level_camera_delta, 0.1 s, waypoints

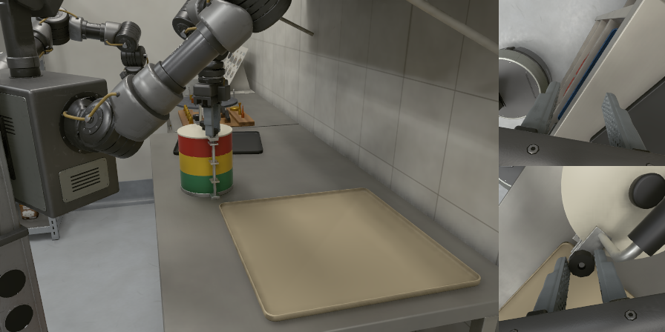R -94 288 1056, 0 100 -1, 34 1 94, 29. L -408 362 1548, 0 100 1, 86 -1 51, 49. Base. Camera 484, 0 35 94, 100 0 0

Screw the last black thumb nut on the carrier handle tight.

R500500500500601499494 L500500500499500500500 B500500500
